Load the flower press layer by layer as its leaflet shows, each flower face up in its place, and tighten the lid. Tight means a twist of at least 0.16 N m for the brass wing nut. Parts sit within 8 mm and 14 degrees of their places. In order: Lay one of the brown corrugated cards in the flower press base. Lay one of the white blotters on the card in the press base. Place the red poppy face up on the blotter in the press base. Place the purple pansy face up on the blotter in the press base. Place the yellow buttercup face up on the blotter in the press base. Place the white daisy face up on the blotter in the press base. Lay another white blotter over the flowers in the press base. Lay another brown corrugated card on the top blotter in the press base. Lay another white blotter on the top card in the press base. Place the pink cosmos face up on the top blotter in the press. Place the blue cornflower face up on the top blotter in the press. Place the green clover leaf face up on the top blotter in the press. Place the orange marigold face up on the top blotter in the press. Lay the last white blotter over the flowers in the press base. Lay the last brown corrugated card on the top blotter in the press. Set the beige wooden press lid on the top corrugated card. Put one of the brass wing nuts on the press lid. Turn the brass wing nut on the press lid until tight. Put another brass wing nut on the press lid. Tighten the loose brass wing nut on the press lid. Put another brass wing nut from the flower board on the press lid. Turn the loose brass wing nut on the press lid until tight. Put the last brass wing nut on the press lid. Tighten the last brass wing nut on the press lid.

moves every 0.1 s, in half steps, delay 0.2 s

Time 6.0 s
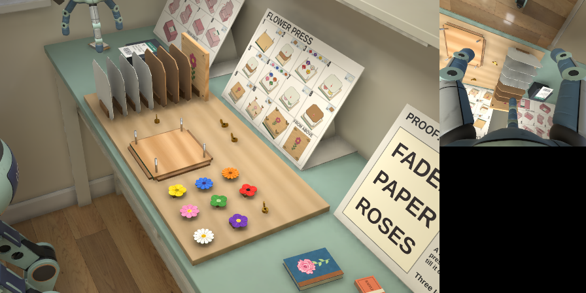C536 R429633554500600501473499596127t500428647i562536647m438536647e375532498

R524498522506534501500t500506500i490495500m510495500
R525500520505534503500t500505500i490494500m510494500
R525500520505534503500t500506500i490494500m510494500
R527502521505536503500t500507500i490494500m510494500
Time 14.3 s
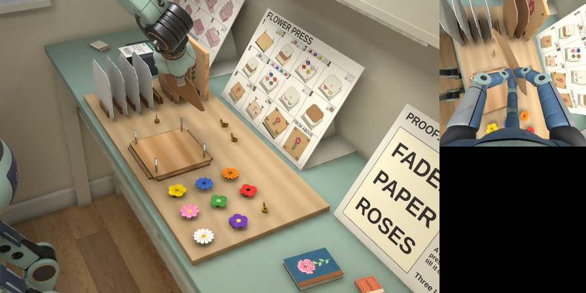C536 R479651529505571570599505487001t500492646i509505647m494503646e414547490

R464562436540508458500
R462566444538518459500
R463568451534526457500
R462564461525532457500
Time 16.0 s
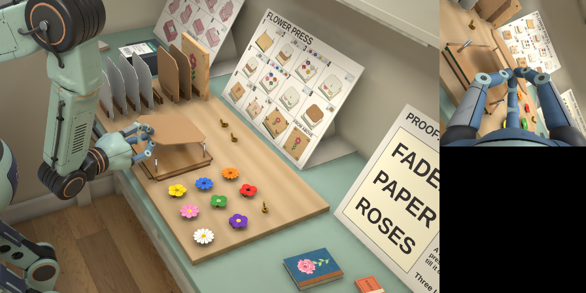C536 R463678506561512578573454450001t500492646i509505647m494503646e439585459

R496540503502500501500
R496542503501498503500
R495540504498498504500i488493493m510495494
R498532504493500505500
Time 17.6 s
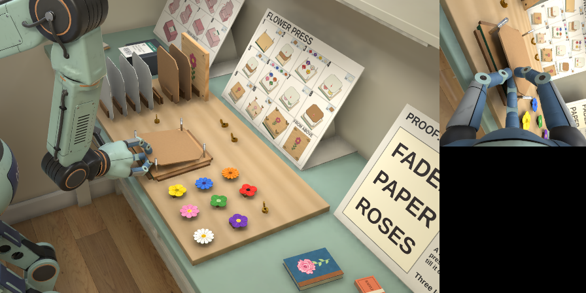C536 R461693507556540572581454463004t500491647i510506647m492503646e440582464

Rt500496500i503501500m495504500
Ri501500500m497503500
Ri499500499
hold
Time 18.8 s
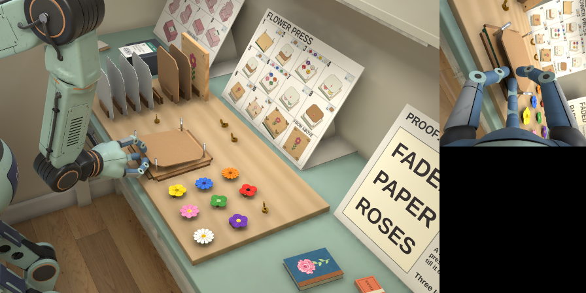C536 R457690505557537573579453462014t500485646i513508646m486508646e438581461

R501428532517486511500
R499434552516478529500
R496442566516472542500
R494448571508470549500
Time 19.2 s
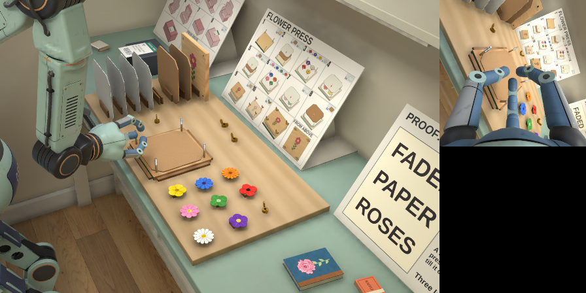C536 R457675512546534582587464466014t500485646i513508646m486508646e431567467

R488452573497470553500
R483454575487472554500
R479458573479478552500
R474460574469484549500
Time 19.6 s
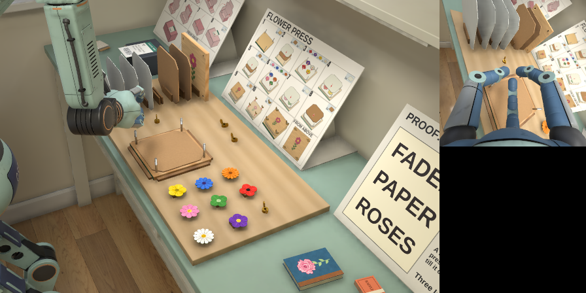C536 R453665528512547588599501486014t500485646i513508646m486508646e421553483

R469464574462488546500
R462468575456496540500
R457476572453502534500
R450480568454508527500
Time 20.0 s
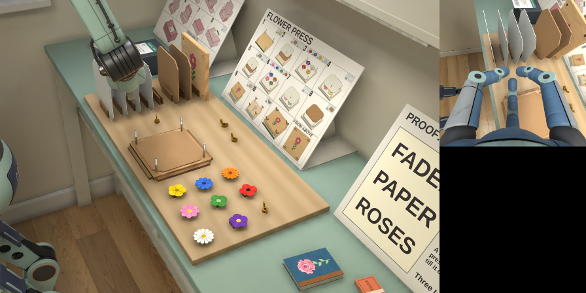C536 R446657543485569571594531489014t500485646i513508646m486508646e406543497

R446486567455514521500
R444490563456520515500
R445494557461522509500
R456498540473518504500
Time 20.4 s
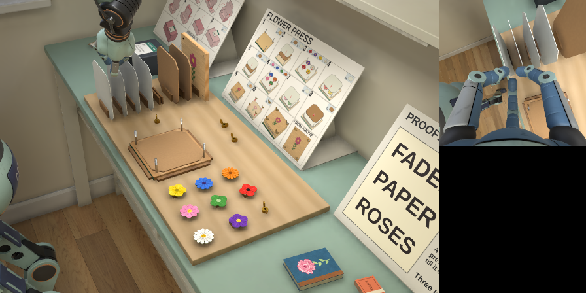C536 R434655557478587545587538468014t500485646i513508646m486508646e393538504

R472500523485512503500
R487500511493506501500
hold
hold
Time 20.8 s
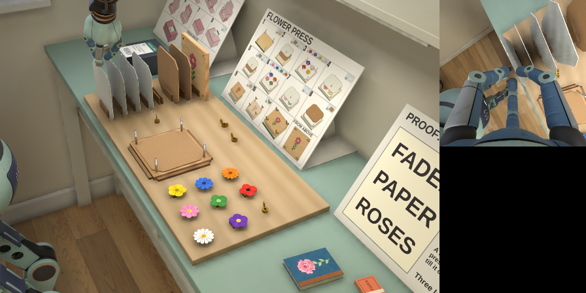C536 R428655563481592534583534455014t500485646i513508646m486508646e389536506

hold
hold
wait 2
R500514500
R498528499
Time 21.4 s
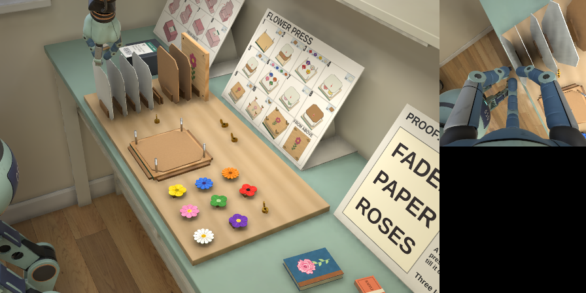C536 R428655563481592534583534455014t500485646i513508646m486508646e389536506

R498540499499500502500
R498546499
R498538499
R500520500
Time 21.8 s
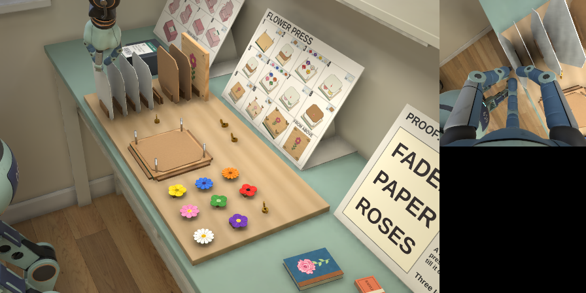C536 R427661563480592534582534455014t500485646i513508646m486508646e394539510

hold
R500502500
Rt500505500i497498500m504498500
hold
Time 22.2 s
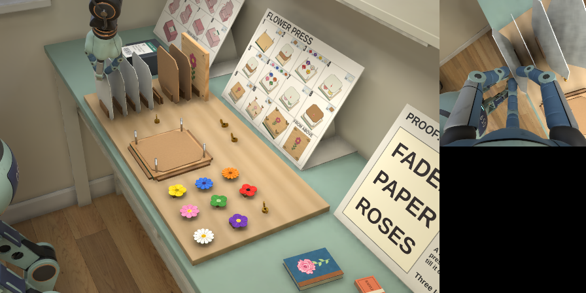C536 R427665563480592534582534455014t500485646i513508646m486508646e395540511

Rt500505500i497498500
Rt500505500i496498500m504498500
Rt500505500i496498500m504498500
Rt500505500i496498500m504498500
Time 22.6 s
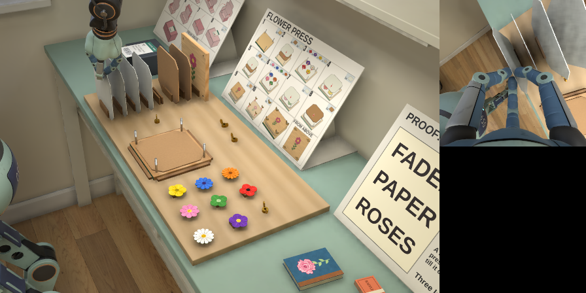C536 R427665563480592534582534455005t500491647i510506646m490506646e395540511

Rt500499500i501500500m504497500
Rt500502499i498498499m502499499
Rt500506497i493496496m506497496
Rt500510495i489494493m509495493
Rt500510495i488493493m511494493
hold
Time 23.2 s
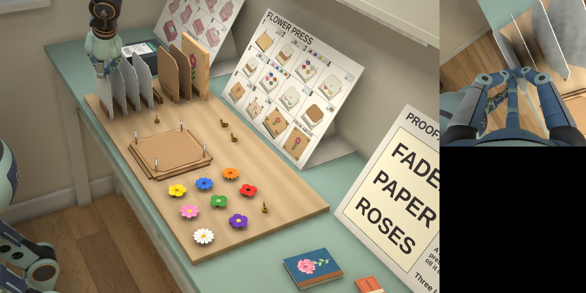C536 R427665563480592534582534455000t500494647i508505646m494504646e395540511

hold
R500490500
R500476500
R503460495
R508448484
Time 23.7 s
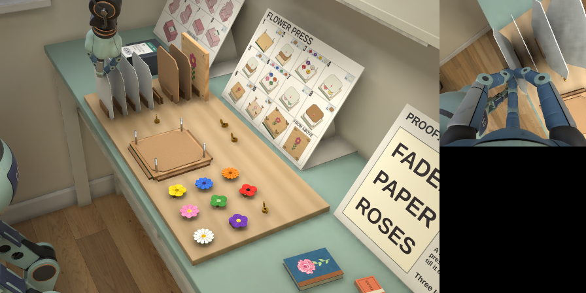C536 R427663563480592534582534455000t500494646i508505646m494504646e394539510

R523444460
R537448436
R547462416
R553476408500500500500
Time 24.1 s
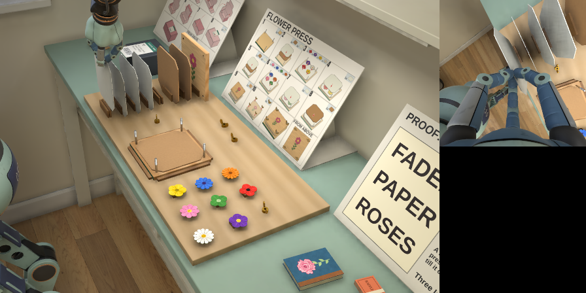C536 R432651555481592534582534455000t500494646i508505646m494504646e388535503

R554486404501500498500
R547492407504498497500
R525496423515492490500
R504500441527486483500
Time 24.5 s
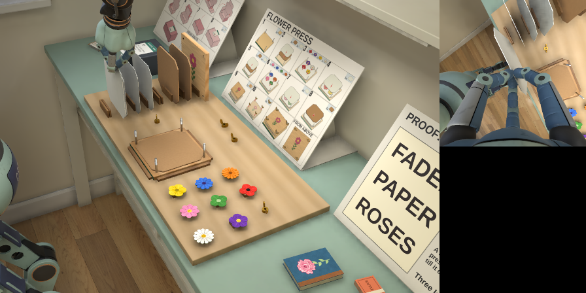C536 R442647535481591536583534456000t500494646i508505646m494504646e389535498

R494500452535484473500
R496502457537486465500
R505504457537490461500
R517508455537494456500
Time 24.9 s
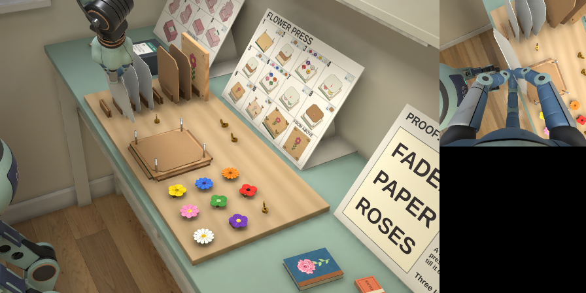C536 R443647524493583556592527473000t500494646i508505646m494504646e386534494

R529516454536498454500
R535526455536502454500
R539538457536506454500
R541552461535512451500
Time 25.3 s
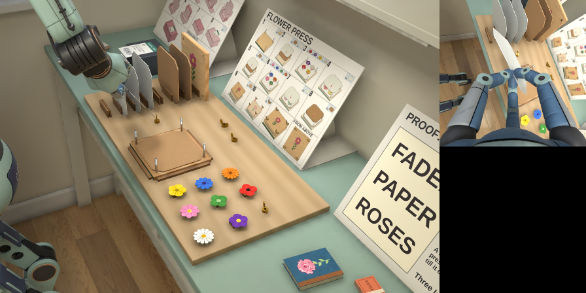C536 R448650515516562577598501478000t500494646i508505646m494504646e396538486

R539566469533516452500
R536578476528520452500
R532590483521524452500
R524594490512526456500
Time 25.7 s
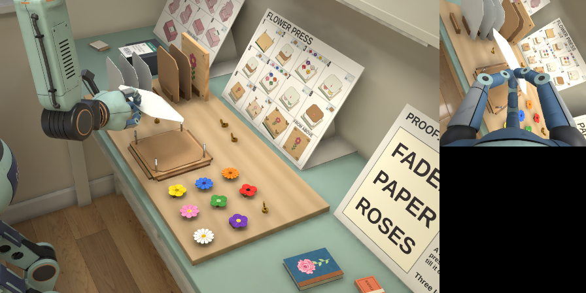C536 R458662508542530585590474465000t500494646i508505646m494504646e423558468

R514574496504520468500
R506548501500514479500
R501524503
hold
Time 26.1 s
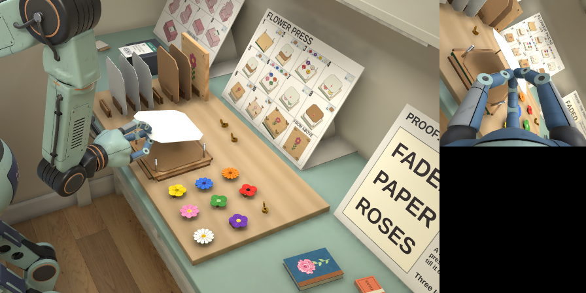C536 R462678506560512579575456450000t500494646i508505646m494504646e439585459

hold
hold
hold
hold
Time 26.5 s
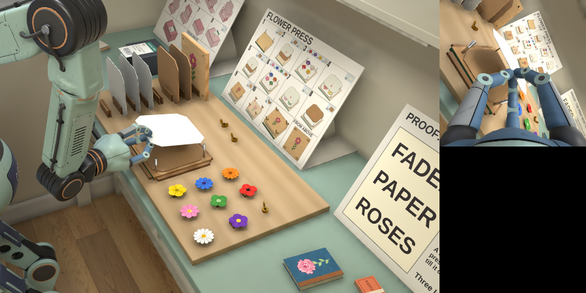C536 R462679506561512578574455450000t500494646i508505646m494504646e440586459

hold
R500510500
R502522501
R502536501498498499500
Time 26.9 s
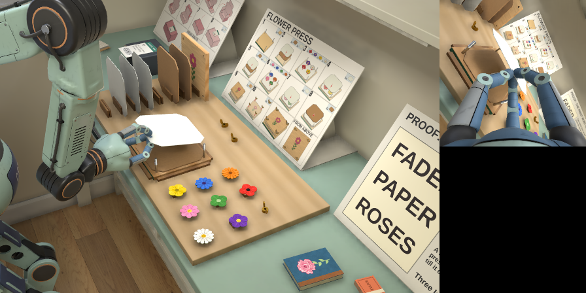C536 R462679507561512578574455450000t500494646i508505646m494504646e440587459

R502544501
R500542500495498502500
R497534501490498506500
R496522500484500509500
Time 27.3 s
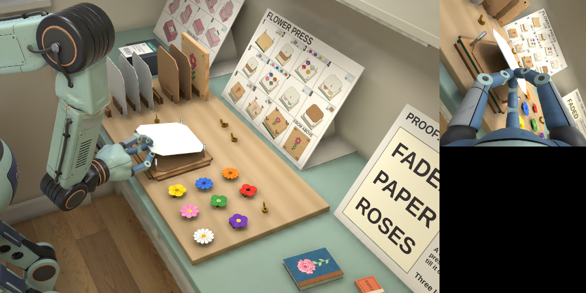C536 R463688507560514579575454452000t500494646i508505646m494504646e443595458

R496512500478500511500
R496504500475500514500
R496502503475500514500
R497502501481502510500
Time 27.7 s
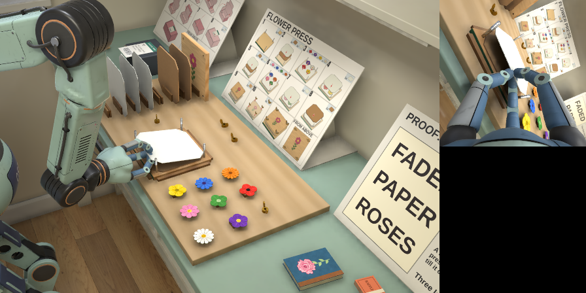C536 R462692507558530576578454459000t500494646i508505646m494504646e441588461

R498500499489502508500t500507496i492495495m508496495
R500500500495500504500t500502499i497498499m503499499
Rt500499500i501501500m499501500
Rt500497500i503502500m497502500
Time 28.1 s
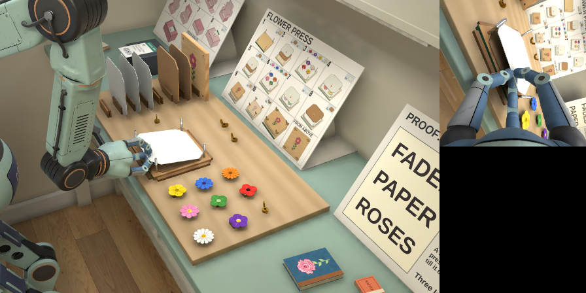C536 R461692507556540572581454462000t500494647i508505646m493504646e439582464

Rt500495500i504502500m496503500
Rt500493500i506503500m494504500
Ri504502500
Ri501500500m497502500
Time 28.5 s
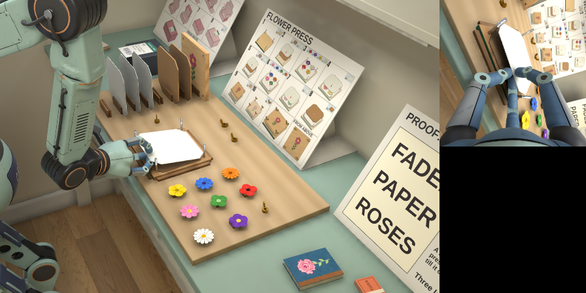C536 R461692507556541572581455462009t500488647i512508647m489506646e439581465

hold
hold
R495500497
R489500494
R484496492499500497500
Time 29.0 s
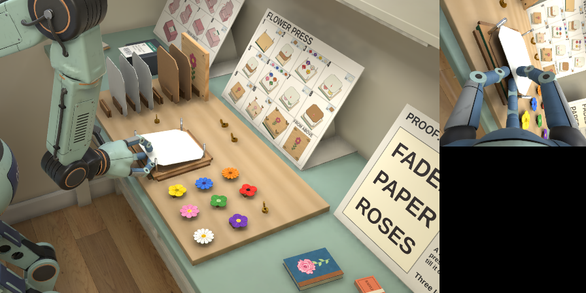C536 R461692507556541572581455462015t500485647i513508647m486508646e439582464

R481490490500500496500t500494500i505503500m495503500
R485472490504498493500t500482500i515509500m485509500
R492454494506496489500t500480500i517510500m484509500
R506442494498490490500
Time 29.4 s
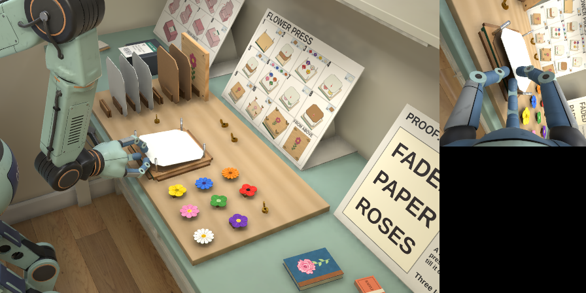C536 R458691505557539572580453462019t500482647i515509646m484509646e437580461

R518442492488482493500
R531454485471472498500
R538472480458464502500
R544482476450466505500
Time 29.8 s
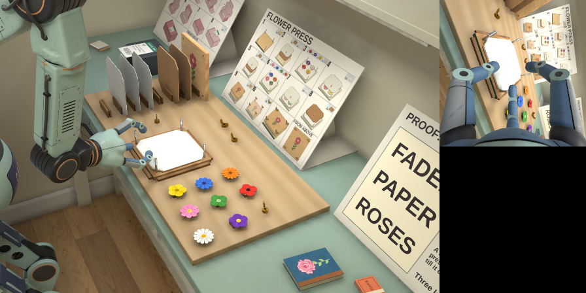C536 R459679503552540576580447473054t500464647i530518647m470517646e428565464

R552484475445470505500
R561486476442472503500
R570490474441476500500
R587496469442480498500
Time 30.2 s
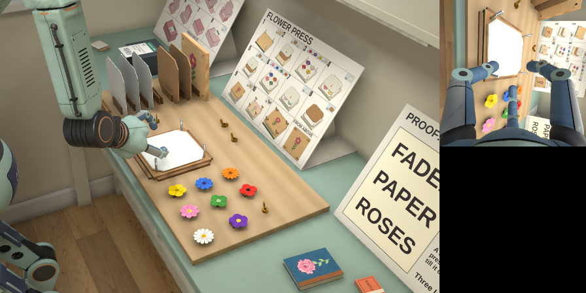C536 R469676497532569565584447515055t500464647i530518647m470517646e419552476

R601500468446482499500
R611508471456484501500
R616518474466486504500
R617530476469486511500
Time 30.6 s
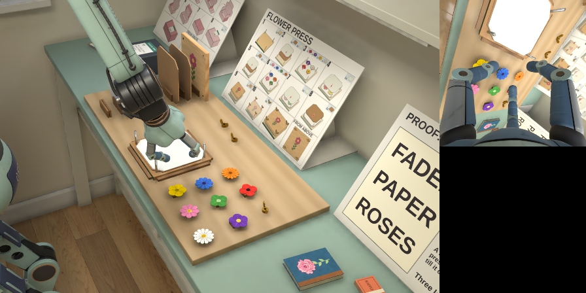C536 R489675489524590536578460547055t500464647i530518647m470517646e422554483

R611538482472486519500
R598544491470488522500
R582546496470492522500
R556536498475496516500
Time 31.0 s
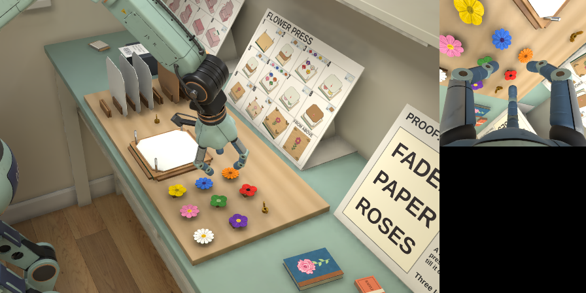C536 R514681484512598516575481563055t500464647i530518647m470517646e438573485

R530526500483498511500
R512514499491500504500
R502506501
hold
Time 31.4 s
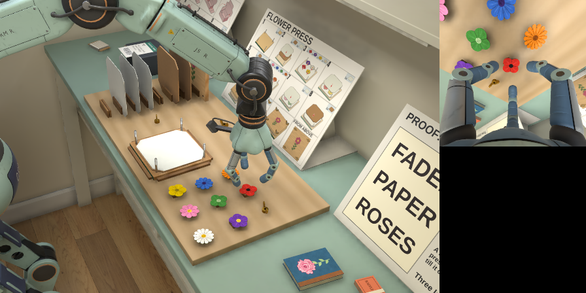C536 R524688483500600500575500567055t500464647i530518647m470517646e446588488

hold
hold
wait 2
R499512497
R499524497
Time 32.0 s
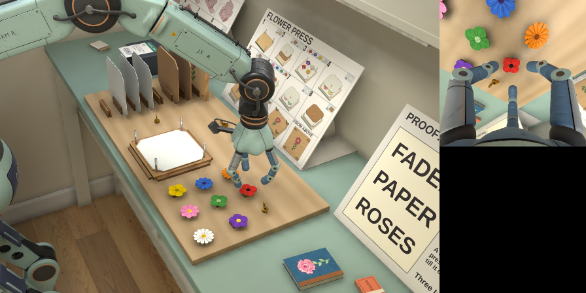C536 R524688483501600500575500566055t500464647i530518647m470517646e446588489

R499534497
R497538496
R499530497
R498518499499498502500
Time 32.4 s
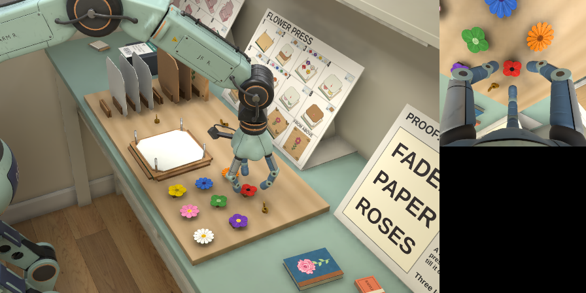C536 R524694482500600500575500566055t500464647i530518647m470517646e448591488

R500506500
R502500501500500500500
hold
R500500500t500506500i496497500m504498500
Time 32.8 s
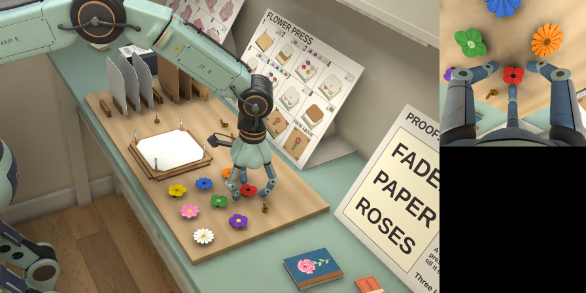C536 R524697482500600500574501567055t500464647i530518647m470517646e448593488

hold
Rt500506500i496497500m504498500
Rt500506500i496497500m504498500
Rt500506500i496498500m504498500
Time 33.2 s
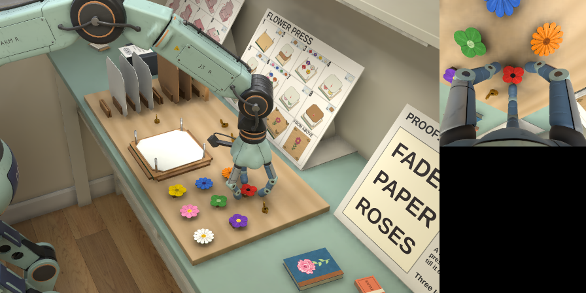C536 R524697482500600500574500567046t500470647i527516647m473516646e448593488

Rt500506500i496498500m504498500
Rt500506500i495498500m504498500
Rt500503499i497498499m503498499
hold
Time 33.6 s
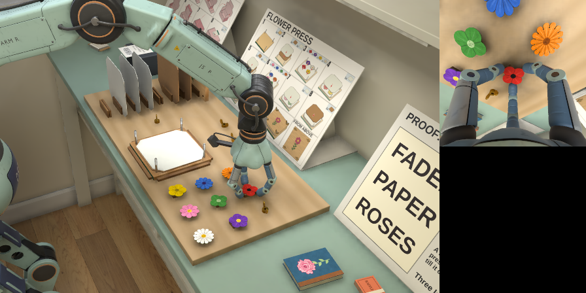C536 R524697482500600500574500567038t500475647i524514647m476514647e448593488

hold
R497492501
R493480505
R472466519500498500500
R448460533500496500500
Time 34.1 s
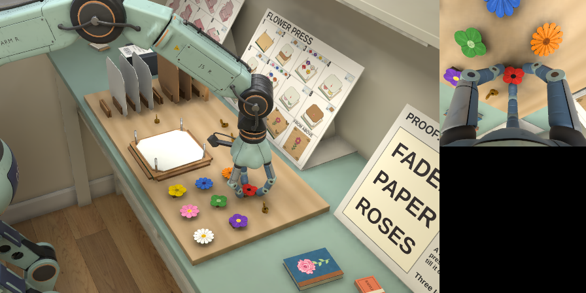C536 R524696482500600500574500567038t500475647i524514647m476514647e448591488

R427452547500494500500
R413452558502492501500
R403458562501492503500
R400468564499492502500
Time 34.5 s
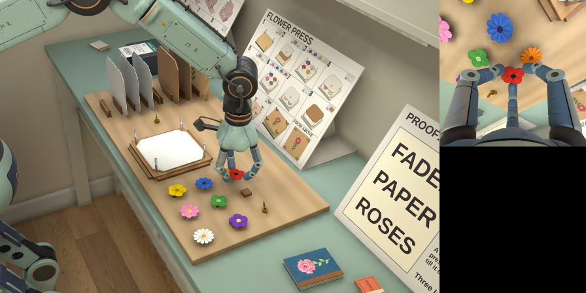C536 R511687491501600500572500570038t500475647i524514647m476514647e438572494

R399482566499492502500
R398492568501492503500
R395498569501492503500
R396502567499490502500
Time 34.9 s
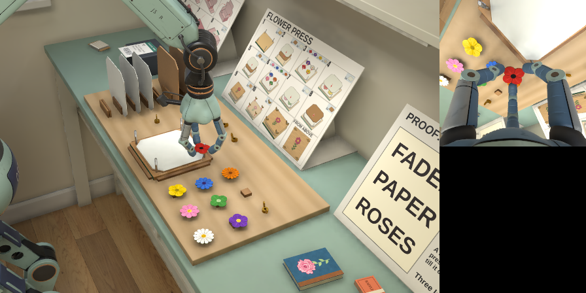C536 R490681505501600500567500574038t500475647i524514647m476514647e425558501

R410512558499492502500
R427522547502494501500
R454524530502496501500t500502499i496499499m503500499
R476522515
